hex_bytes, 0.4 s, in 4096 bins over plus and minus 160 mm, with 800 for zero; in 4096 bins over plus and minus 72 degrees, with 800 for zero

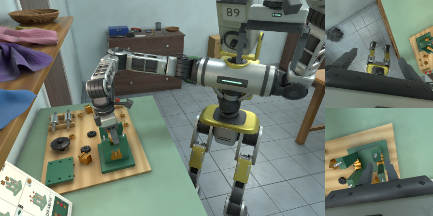R -176 522 662, 15 99 4, 32 0 -95, 33. L 247 181 522, 0 100 0, -91 0 40, 110. Base. Camera 1486, 0 51 86, 100 0 0

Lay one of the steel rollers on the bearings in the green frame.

6DC5465D58087CE647854800800800800800800000800800800
